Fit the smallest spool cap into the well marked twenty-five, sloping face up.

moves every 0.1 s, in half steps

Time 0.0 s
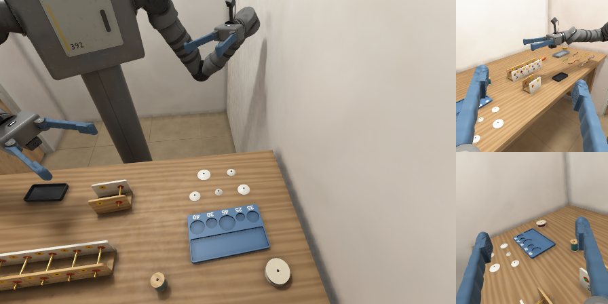C547 R412595336595507468468504405124e268599364 L475580431440507420422520560124e465638508

L500500500500500500460
L499486487504500495460
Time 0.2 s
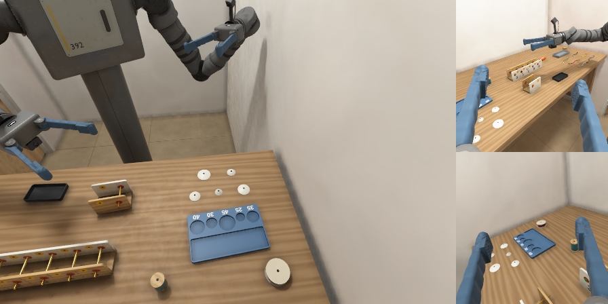C547 R412595336595507469468504405124e268599364 L475580431440507420422520560124e465638508

L496466464508500487460
L494448435515502476500
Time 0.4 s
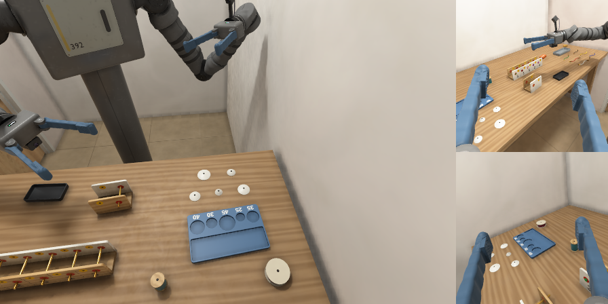C547 R412595336595507468468504405124e268599364 L474577428440511421423522561115e468637507

L493438409522502467460e639420439
L494444392524502460460e650396429
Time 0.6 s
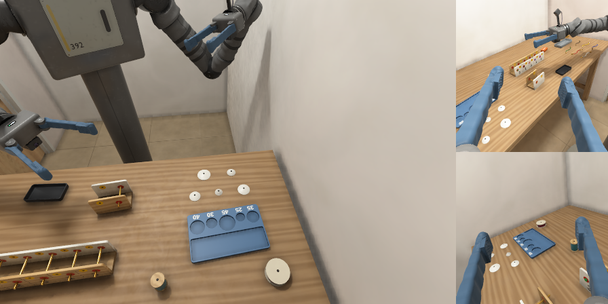C547 R413595336595507468468504405124e268599365 L474572420441522423427525563084e479632503

L498456382526502459460e643382426
L503476379527504457460e625376428
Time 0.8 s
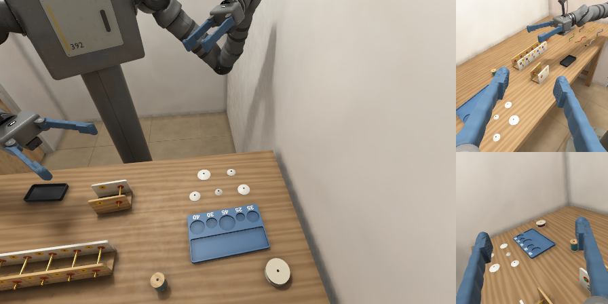C547 R413595336595507468468504405124e268600365 L473569411443534426431528566055e491623496

L507496379527506457460e604378428
L511518381527506457483e582386428
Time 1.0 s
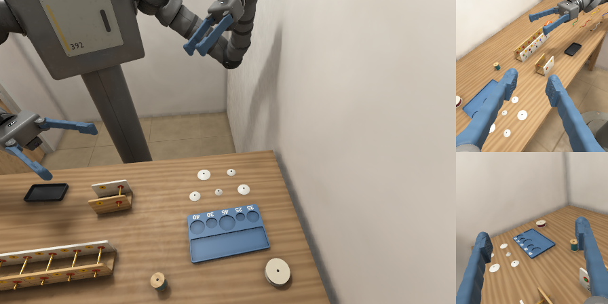C547 R413595336595507468468504405124e268600365 L474569401446547430436531570044e500612491

L514536381525508458500e564396425
L519554385525510458500e546408425
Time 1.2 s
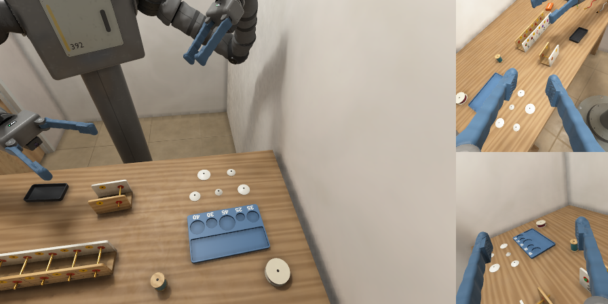C547 R413595336595507468468504405124e268600365 L474571392450557435442533574039e506603485

L521568386525512458500e533418422
L525582391525512458500e523428421
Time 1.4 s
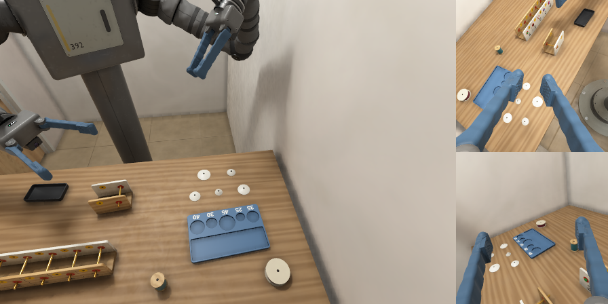C547 R413595336595507468468504405124e268600365 L476577383455567442448533579027e509596478

L525594395525514458500e513438420
L528606403526516459500e504448421
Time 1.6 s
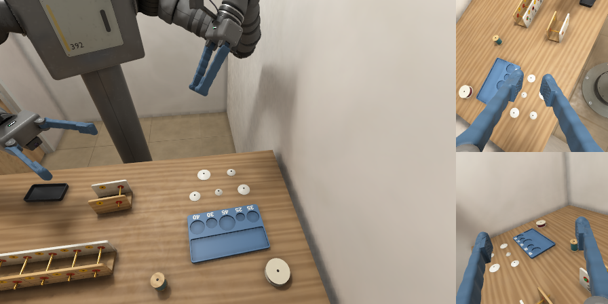C547 R413595336595507468468504405124e268600365 L478584374460576448455533583027e511591472

L530616409527518461500e497456421
L530622418527518461500e489464421
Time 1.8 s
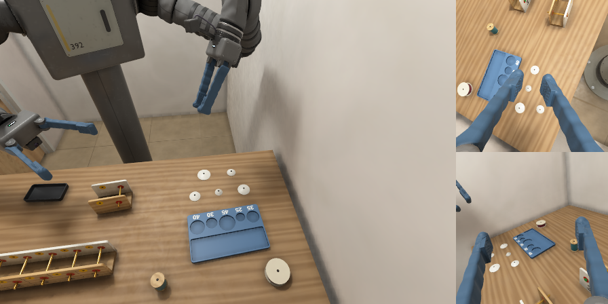C547 R413595336595507468468504405124e268599365 L480591369464582454461531587027e511587466

L532628424527520461500
L533632433527520464500
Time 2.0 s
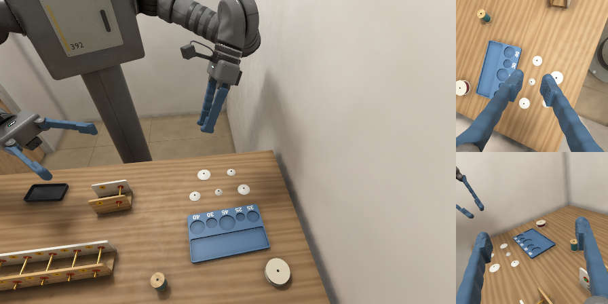C547 R412595336595507468468504405124e268599365 L483603361473589465471527592027e510584459

L533636441528522465500
L534638449527522468500
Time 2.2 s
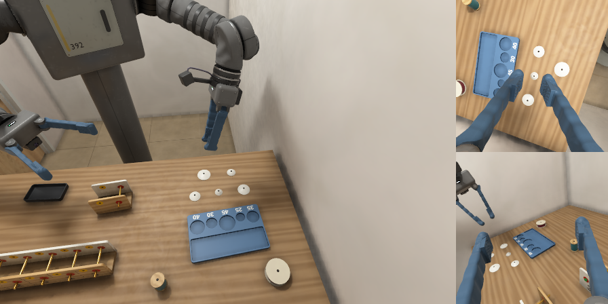C547 R413595336595507468468504405124e268599365 L485614357479594473479522595027e508582453

L534640457527524468500
L535644466528524470500
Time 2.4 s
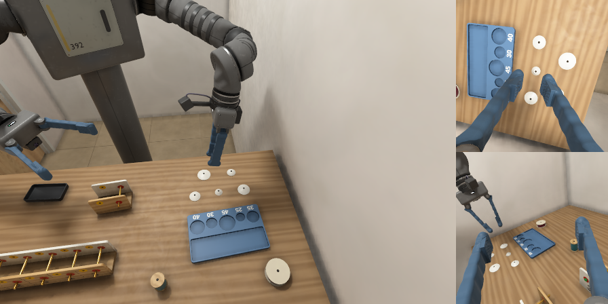C547 R413595336595507468468504405124e268599365 L488625353485597482487516598027e506581448

L536644474528524470500
L533636481526524474500e457498433
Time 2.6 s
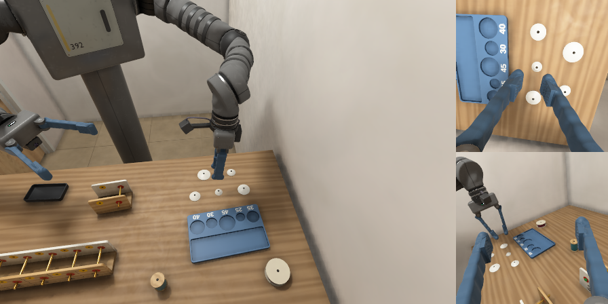C547 R412595335595507468468504405124e268599365 L491636351491599490494509599027e502581442

L528616489524520478500e460494442
L522584493515516483500
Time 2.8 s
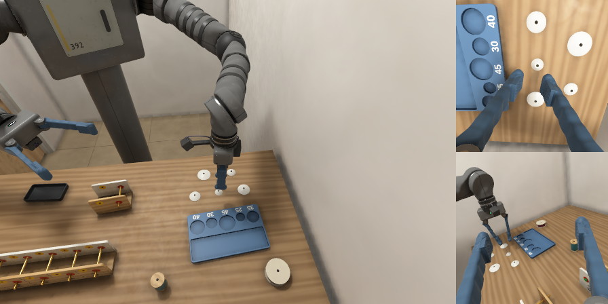C547 R413595336595507468468504405124e268599365 L493645350497600497500503600027e499581437

L513550499
L507522500504504495500
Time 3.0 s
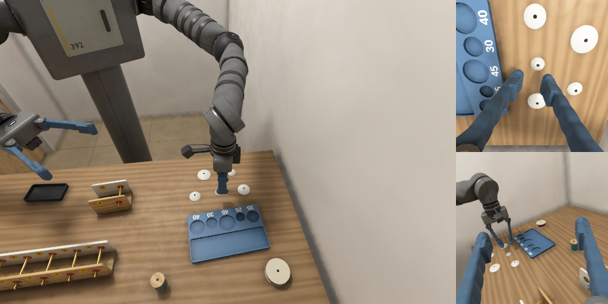C547 R413595336595507468468504405124e268599365 L494649350499600499503501600027e497580434

hold
hold
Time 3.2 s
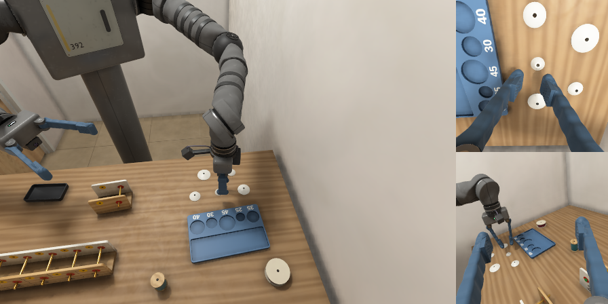C547 R412595335595507468468504405124e268599364 L494650350500600500503500600027e497580434

hold
L498502501500500500487
L492510505
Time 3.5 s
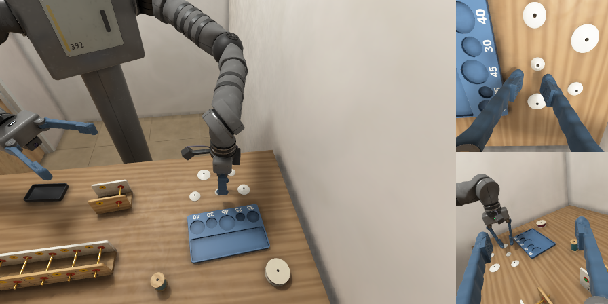C547 R412595336595507468468504405124e268599364 L494650350500600500503500600027e497580434

L485520510
L482534512
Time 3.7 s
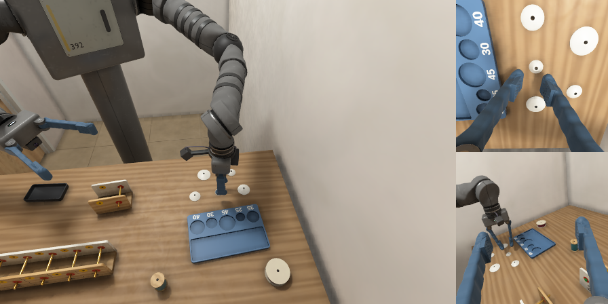C547 R412595336595507468468504405124e268599364 L493651351500600500503500600027e497581434

L483544511
L487546509
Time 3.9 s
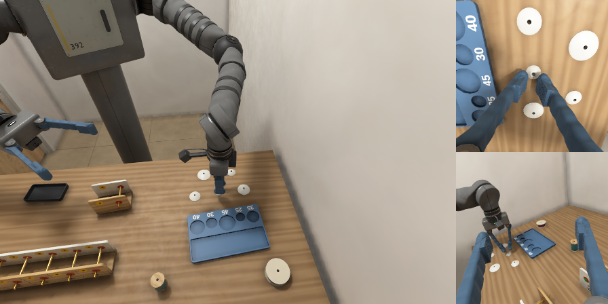C547 R412595336595507468468504405124e268599364 L492655352500600500503500600014e497583435

L493540504
L497530502
